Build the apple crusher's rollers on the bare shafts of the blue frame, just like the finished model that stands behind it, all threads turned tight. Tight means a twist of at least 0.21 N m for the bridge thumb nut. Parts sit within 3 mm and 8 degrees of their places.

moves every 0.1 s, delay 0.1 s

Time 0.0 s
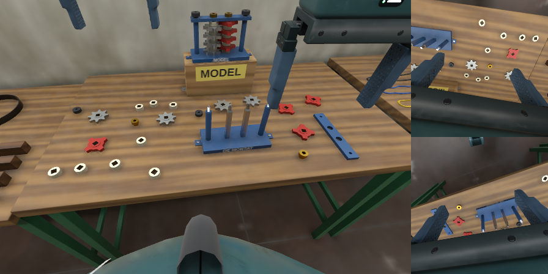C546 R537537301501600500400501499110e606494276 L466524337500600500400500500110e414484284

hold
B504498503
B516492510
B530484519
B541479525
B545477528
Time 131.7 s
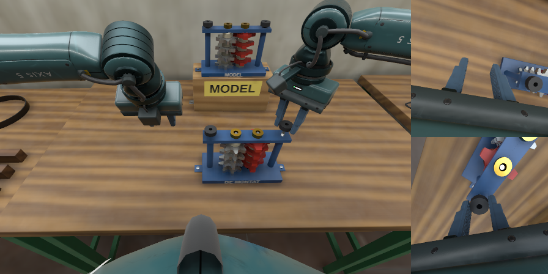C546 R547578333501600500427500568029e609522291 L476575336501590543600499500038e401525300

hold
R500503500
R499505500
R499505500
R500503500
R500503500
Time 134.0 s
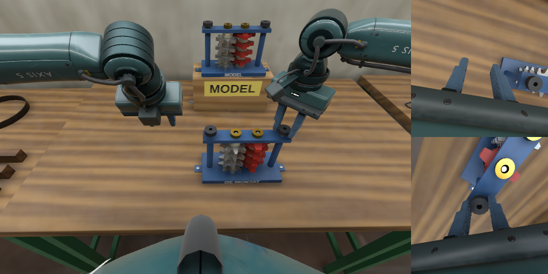C546 R547581333500600501427500568029e609523291 L476575336501590543600499500038e401525300

hold
L505499500
L511498500500499500500
L516497500498494500500
L519497500496487500500
L518498499494478499500
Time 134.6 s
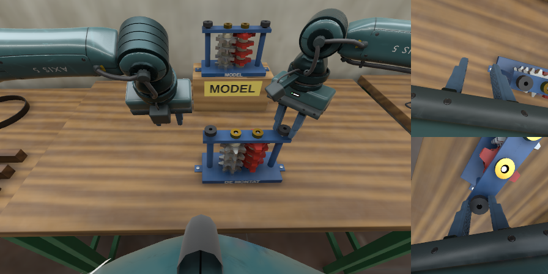C546 R547581333500600501427500569029e609523291 L481574336498591541600499506038e406524302

L515499498493471498508
L513499497492466496500
L513499497491465495500
L513500497492465494500
L514500497493465493500
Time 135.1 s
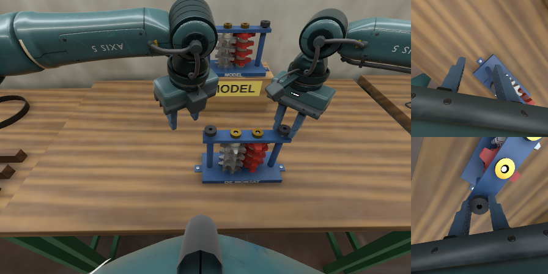C546 R547581333500600501427500569029e609523291 L490573334485597519576499565046e424524309

L514499497494465493500
L515499498495465492500
L516500499496466491500e508502502
L516501499497468491500
L516501499499472492500
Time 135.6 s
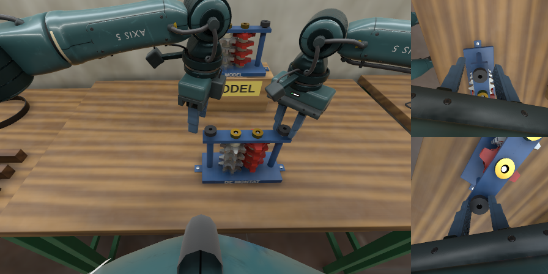C546 R547581333500600501427500569029e609523291 L497573333493600502527499596046e429526310

L515502500499478494500
L513504501500487496500
L509505500500495498500
L505504500
L501502500500500500500
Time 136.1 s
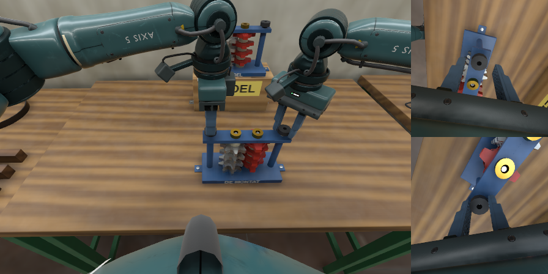C546 R547581333500600501427500569029e609523291 L504575333501600500499500600046e431528311

L500500500
hold
L500500500
L500503500
L500505500
L500509500
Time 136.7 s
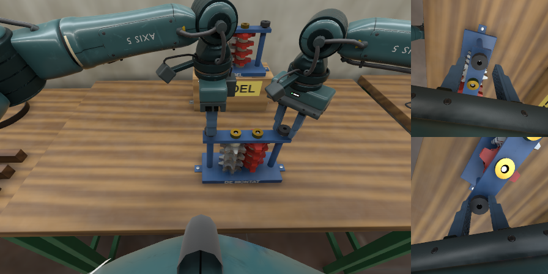C546 R547581333500600501427500569029e609523291 L504576333501600500499500600046e432528311

L500512500
L500511501
L500507501
hold
L500501500500500500460
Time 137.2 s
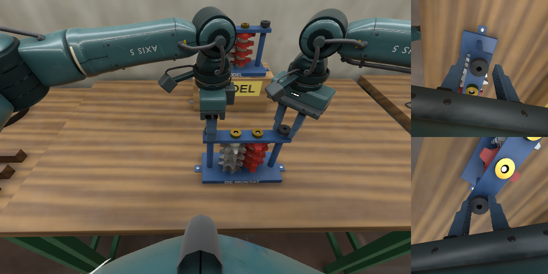C546 R547581333500600501427500569029e609523291 L504580333501600500499500600046e432531311

L500500500500500500460
L500500500500500500460
L500500500500500500466
hold
hold
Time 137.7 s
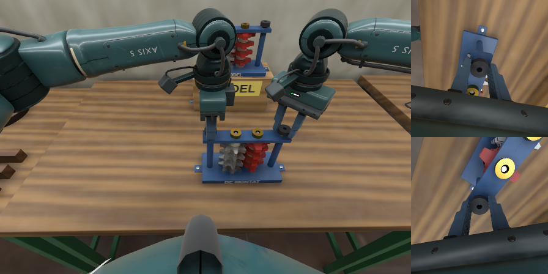C546 R547581333500600501427500569029e609523291 L504580333501600500500500600028e432531311

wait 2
R500501500499512500500 L500500500500512500500
R500501500499526500500 L500500500500526500500
R500501500500540500500 L500500500500540500500
R500501500500551500500 L500500500500551500500
R499501500500557500500e500495499 L500500500500556500500
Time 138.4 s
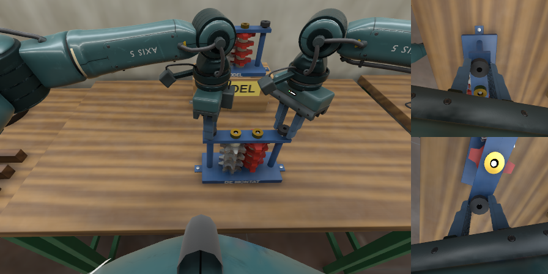C546 R547581333500600500455500589029e609523291 L504580333501600500534500594028e431531311

R499501500500558500500 L500500500500557500500
R499501500500557500500 L500500500500557500500
R499501500500557500500e498494500 L500500500500557500500
R499501500500558500500 L500500500500558500500
R499501500500558500500 L500500500500558500500
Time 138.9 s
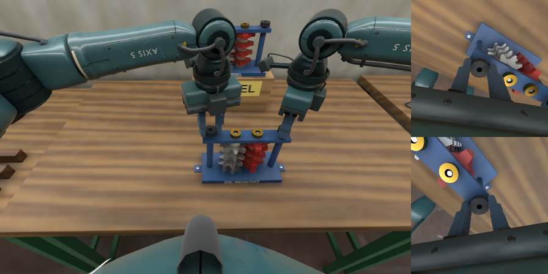C546 R547581333500600500557500582029e608521291 L504580333501600500599499516028e432532311

R500501500500557500500 L500500500500557500500
R500501500500557500500 L500500500500557500500
R500501501499558500500e498494500 L500500500500558500500
R500501501500558500500 L500500500500558500500
R500501501500557500500 L500500500500557500500
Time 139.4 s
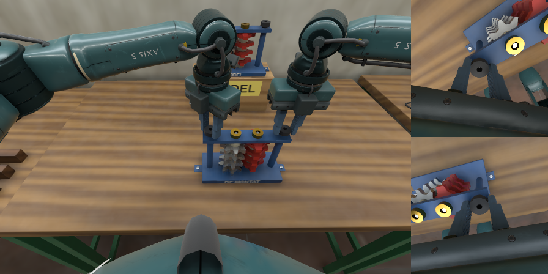C546 R547581333500600500598500478029e608518290 L504581333501600500552500414028e432533311

R500501501500557500500 L500500500500557500500
R500501501500558500500e498493499 L500500500500557500500
R500501501500558500500 L500500500500558500500
R500501501500558500500 L500500500500558500500
R500500500500556500500 L500500500500556500500
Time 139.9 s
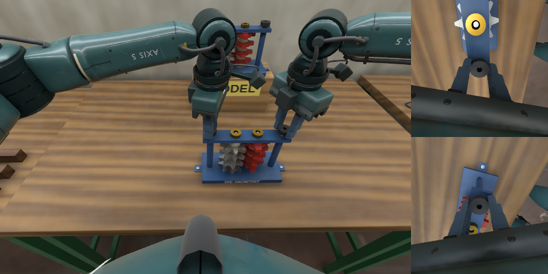C546 R547581333500600500538500407029e607516290 L504580333501600500459501409028e432533311

R500500500500545500500 L500500500500545500500
R500500500500533500500 L500500500500533500500
R500500500500518500500 L500500500500518500500
hold
hold
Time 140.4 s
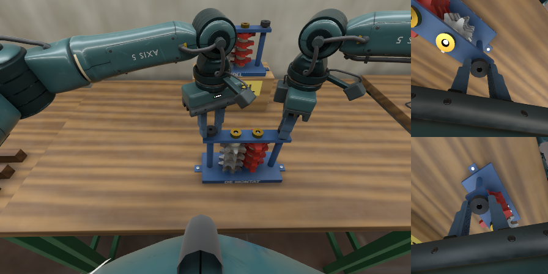C546 R547581333500600500466501406029e607514290 L504580333501600500409501459028e432534311

R500500500500500500510 L500500500500500500510
R500500500500500500509
hold
hold
R500500500500498500500 L500500501500498500500
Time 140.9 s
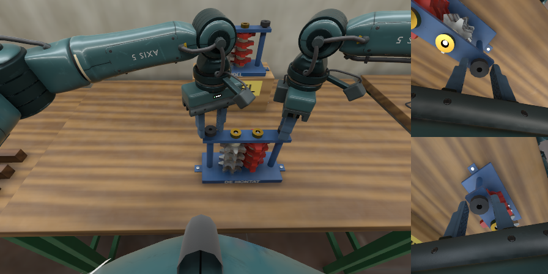C546 R547581333500600500466500406038e607514290 L504580333501600500409501460038e432534311

R500500500500488500500e499498500 L500500501500488500500
R500500500500476500500 L500500500500476500500
R500500500500461500500 L500500499500461500500
R501501500500450500500 L500500500500450500500
R500501500500446500500 L500500500500445500500
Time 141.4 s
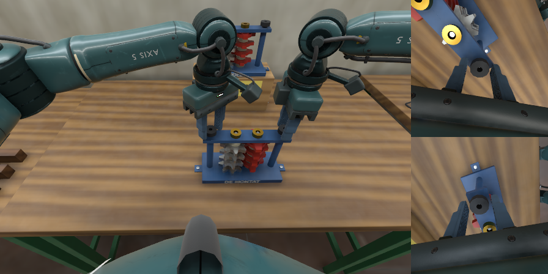C546 R547581333500600500501500400038e607515290 L504580333501600500428501430038e432534311

R500500500500444500500e500503501 L500500500500444500500
R500500500500444500500 L500500500500445500500
R500500500500444500500 L500500500500444500500
R500500500500444500500 L500500500500444500500
R500500500500444500500e501502500 L500500500500444500500
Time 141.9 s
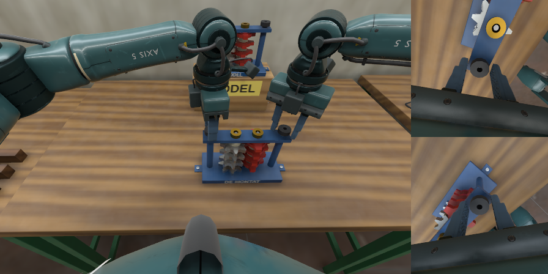C546 R547581333500600500586500450038e608518290 L504580333501600500523500403038e432533311

R500500500500444500500 L500500500500444500500
R500500500500444500500 L500500500500444500500
R500500500500445501500 L500500500500444500500
R500500500500445501500 L500500500500444500500
R500500500500444500500e501502500 L500500500500444500500
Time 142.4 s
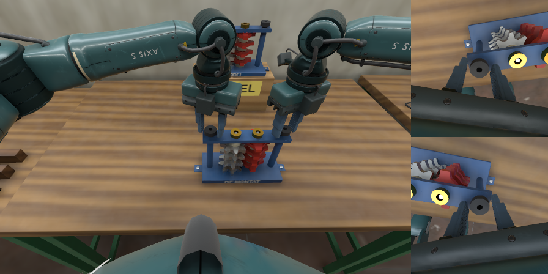C546 R547581333500600500587500550038e608520291 L504580333501600500596499472038e432533311

R500500500501444500500 L500500500500444500500
R500500500500444500500 L500500500500445500500
R500501500500446500500 L500500500500446500500
R500500500500456500500e500501500 L500500500500456500500
R500500500500468500462 L500500500500468500462
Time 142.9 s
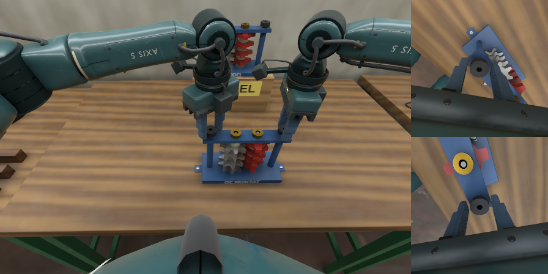C546 R547581333500600500493500600038e609523291 L504581333501600500567499574038e431532311

R500500500500483500500 L500500500500483500500
R500500500500494500500 L500500500500494500500
hold
hold
hold
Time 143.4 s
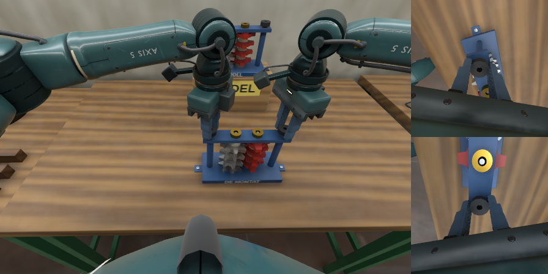C546 R547581333500600500471500596029e609523291 L504580333501600500549499587027e431532311

R500500500500502500500 L500500500500502500500
R500500500500512500500 L500500500500512500500
R500500500500524500500 L500500500500525500500
R500500500500539500500 L500500500500539500500
R500500500500550500500e500494499 L500500500500550500500
R500500500500555500500 L500500500500555500500
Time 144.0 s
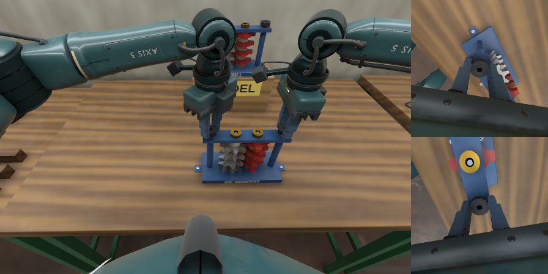C546 R547581333500600500506500600029e609523291 L504580333501600500576499565027e431532311

R500500500500556500500 L500500500500556500500
R500500500500556500500 L500500500500556500500
R500500500500557500500e499494499 L500500500500556500500
R500500500500557500500 L500500500500557500500
R500500500500556500500 L500500500500557500500
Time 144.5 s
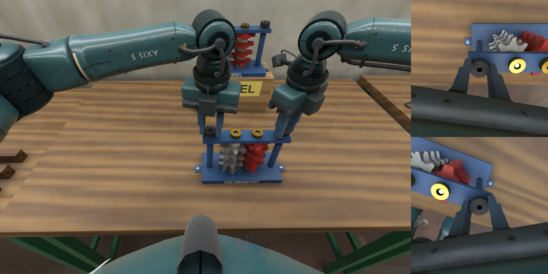C546 R547582333500600500589500545029e608520290 L504581333501600500594499467027e432533311

R500500500500556500500 L500500500500556500500
R500500500500556500500e499494499 L500500500500556500500
R500500500500556500500 L500500500500556500500
R500500500500557500500 L500500500500556500500
R500500500500557500500 L500500500500556500500
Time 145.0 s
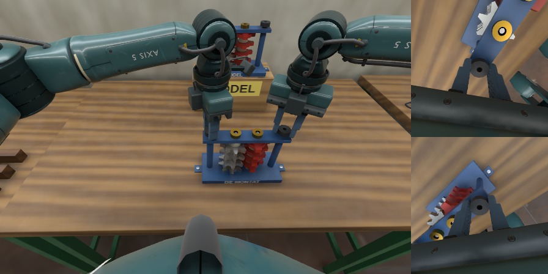C546 R547582333500600500577500436029e608517290 L504581333501600500507500400027e432534311

R499500500500556500500e498493499 L500500500500557500500
R499500500500556500500 L500500500500557500500
R499500500500554500500 L500500500500555500500
R499500500500545500500 L500500500500545500500
R499500500500532500500 L500500500500532500500
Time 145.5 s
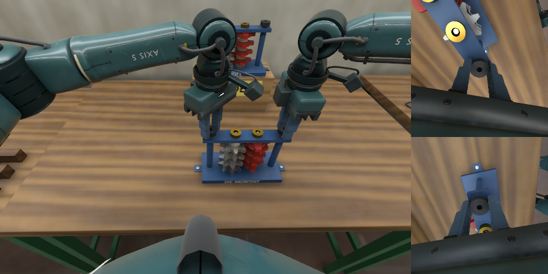C546 R547581333501600500486500401029e607514290 L504580333500600500418501442027e432534311

R499500500500517501500 L500500500500517500500
R499500500500506501500
hold
hold
R499500500500499500510 L500500500500500500511
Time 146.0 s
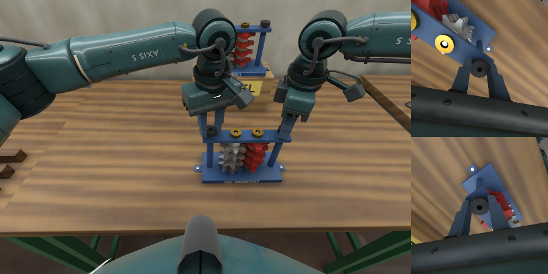C546 R547581333500600500464500407029e607514290 L504580333500600500408501461027e432534311

hold
hold
hold
R501500500500498500500 L500500501500498500500
R501500500500489500500 L500500501500488500500
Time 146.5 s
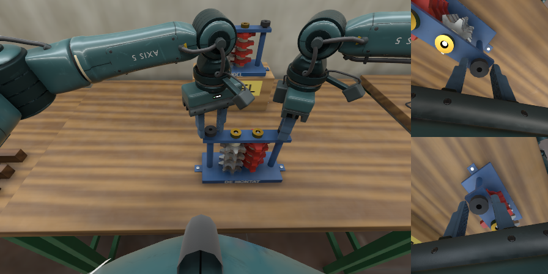C546 R547581333500600500465500406039e607514290 L504580333500600500408501461038e432534311

R500500500500476500500e500499500 L500500500500476500500
R500500500500461500500 L500500499500462500500
R500500500500450500500 L500500500500450500500
R500500500500446500500 L500501500500445500500
R500500500500444500500 L500500500500444500500
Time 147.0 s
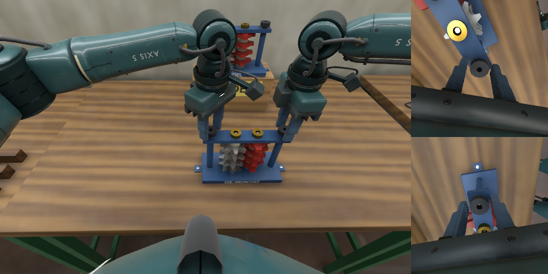C546 R547582333500600500528500404039e608516290 L504581333500600500450500413038e432534311

R500500500500444500500e500503501 L500500500500444500500
R500500500500444500500 L500500500500444500500
R500500500500444500500 L500500500500444500500
R500500500500444500500 L500500500501445500500
R500500500500444500500e501503500 L500500500500444500500
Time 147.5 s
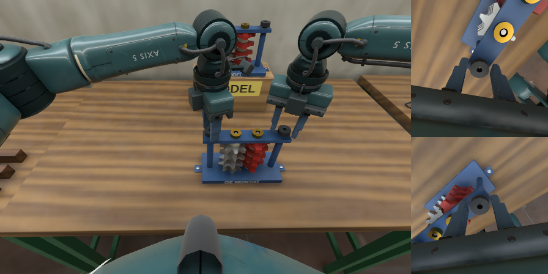C546 R547582333500600500594500467039e608519290 L504581333501600500541500409038e432534311

R500500500500445500500 L499500500500444500500
R500500500500445500500 L499500500500444500500
R501500500500444501500 L500500500500444500500
R500500500500444501500e501503500 L501500500500444500500
R500500500500444500500 L501500500500444500500
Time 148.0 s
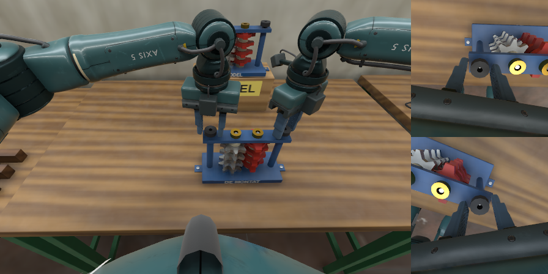C546 R547581333500600500576500565039e609521291 L504581333501600500599499490038e432533311

R499500500500444500500 L500500500500444500500
R500501500500446500500e502502499 L499500500500446500500
R501500500500456500500 L500500500500456500500e498495499
R500500500500468500461 L500500500500468500462
R500500500500482500500 L500500500500483500500
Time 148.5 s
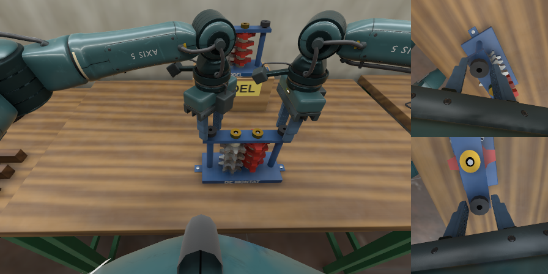C546 R547581333501600500489500599039e609522291 L504581333501600500564499577038e432532311

hold
R500500500
R500500500500502500500 L501500500500502500500
R500500500500512500500 L501500500500511500500
R500500500500525500500 L501500500500524500500
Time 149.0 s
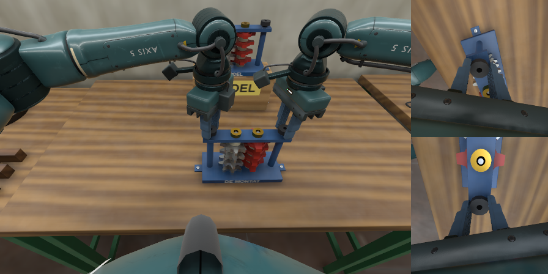C546 R547581333501600500474500597027e609523291 L504580333500600500552499585028e432531311

R500500500500539500500e501496499 L500500500500539500500
R500500500500550500500 L500500500500550500500
R500500500500555500500 L500500500500555500500
R500500500500556500500e499494499 L500500500500556500500
R500500500500556500500 L500500500500556500500
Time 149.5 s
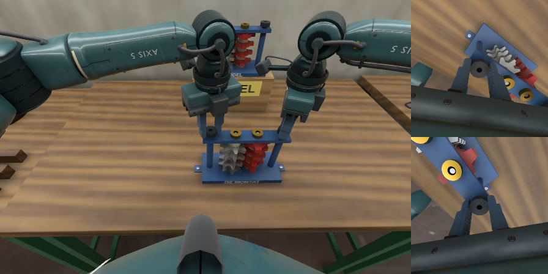C546 R547582333500600500547500588027e609522291 L504581333501600500596499527028e432532311

R500500500500555500500 L500500500500556500500
R500500500500556500500 L500500500500556500500
R500500500500556500500 L500500500500556500500
R500500500500556500500e497492500 L500500500500556500500
R500500500500556500500 L499500500500556500500
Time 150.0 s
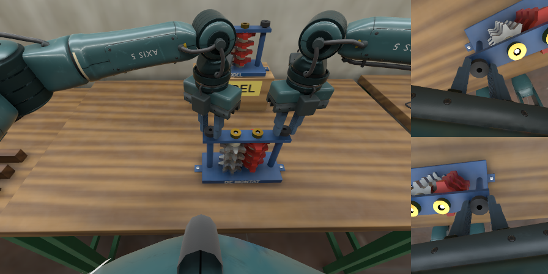C546 R547582333500600500600500503027e608520290 L504581333501600500572500430028e432533311

R500500500499556500500 L499500500500556500500
R500500500499556500500 L499500500500556501500
R500500500500556500500 L499500500500556500500
R500500500500556499500 L499500500500556500500
R500500500500556500500e497493500 L499500501500556500500
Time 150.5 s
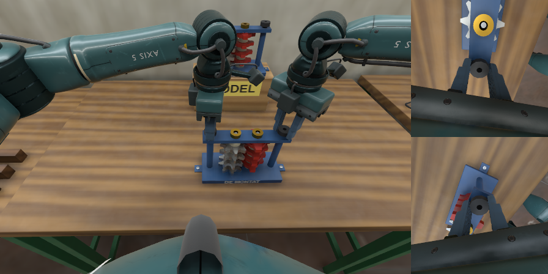C546 R547582333500600500553500415027e608517290 L504581333501600500475500403028e432533311

R500500500500554500500 L499500501500554500500
R500500500500544500500 L499500501501544500500
R500500500499532500500 L499500501501532500500
R500500500499518500500 L500500501500518500500
R500500500500506500500
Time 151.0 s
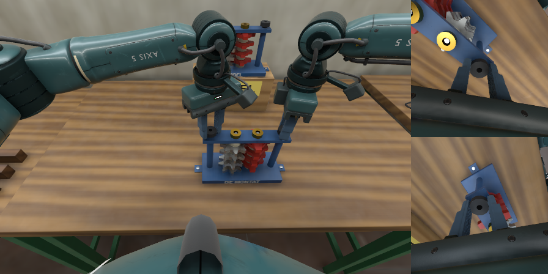C546 R547582333500600500469500405027e607515290 L504581333501600500410501457028e432534311

hold
hold
R499500500500500500511 L500500501501499500510
hold
hold
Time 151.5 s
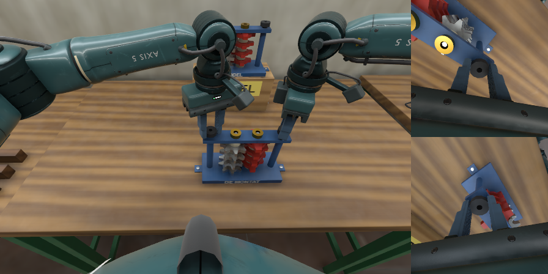C546 R547582333500600500464500407031e607515290 L504581333501600500408501461030e432534311

hold
R500500500500493500500 L500500500500494500500
R500500500500482500500 L500500500500483500500
R501500500500469500500 L500500500500469500500
R501500500500455500500e500501500 L500500500500455500500
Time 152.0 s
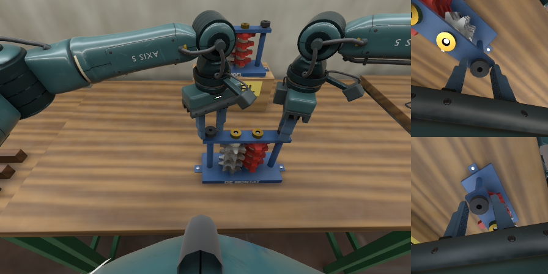C546 R547582333500600500476500403038e607515290 L504581333501600501413501451038e432534311

R500500500500447500500 L500500500500447500500
R499499500500444500500 L500500500500444500500
R500500500500444500500 L500500500500444500500
R501500501500444500500 L500500500500444500500
R501500500501445500500e501503500 L500500500500444500500
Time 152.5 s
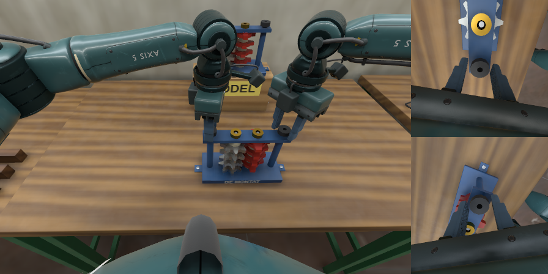C546 R547582333500600500565500424038e608517290 L504581333500600501490501401038e432533311

R500500500500445500500 L500500500500444499500
R500500500500444500500 L500500499500444499500
R500501500500444500500 L500500500500444500500
R500500500500444500500e501503500 L500500500500444500500
R500500500500444501500 L500500500500444500500
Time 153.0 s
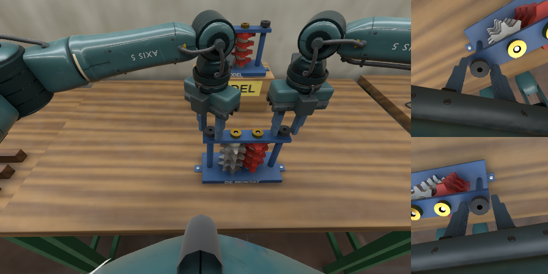C546 R547582333501600500596499528038e608520291 L504581333501600500587500450038e432533311

R500500500500444501500 L500500500500444500500
R500500500500444500500e501502500 L500500500500444500500
R500500500500444500500 L500500500500445500500
R499500500500444500500 L500500500500444500500
R500501500500451500500 L500500500500450500500
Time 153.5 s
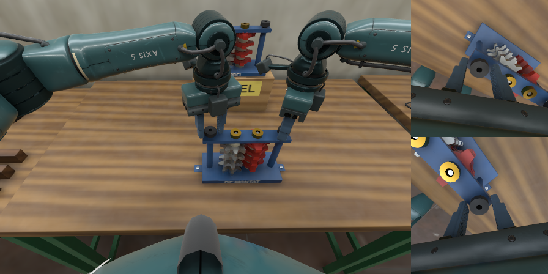C546 R547582333500600500523500597038e609523291 L504581333501600500587499550038e432532311

R500500500500461500500 L500500500500461500500
R500500500500475500462e501499499 L500500500500476500462
R500500500 L500500500500490500500
R500500500500498500500
L500500500500500500500
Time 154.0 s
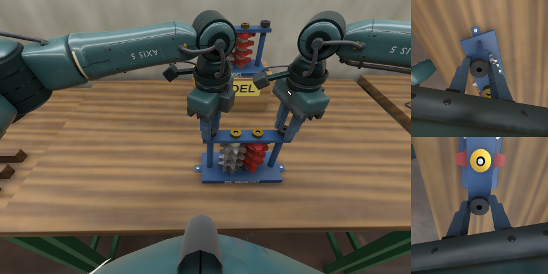C546 R547582333501600500474500596029e609523291 L504581333501600500552499586030e432532311

hold
hold
R500500500500506500500 L500500500500506500500
R500500500500518500500 L500500500500517500500
R500500500500532500500 L500500500500532500500
R500500500500545500500 L500500500500546500500
